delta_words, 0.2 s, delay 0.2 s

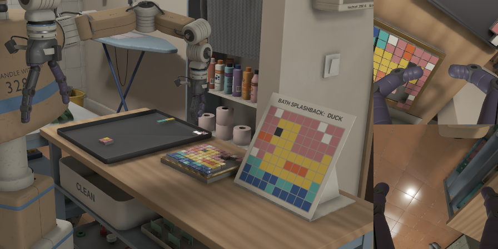R -294 330 1101, 0 100 0, 35 0 94, 126, tips 0 -74 146, 0 74 147. L 46 571 1777, 0 100 0, 31 0 95, 31, tips 0 24 130, 0 -24 130. Base. Camera 688, 0 32 95, 100 -1 0

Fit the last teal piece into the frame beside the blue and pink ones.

R right 0 tipaway 0i500500500 L right 0 close 1t500500500i500500500 B427554534
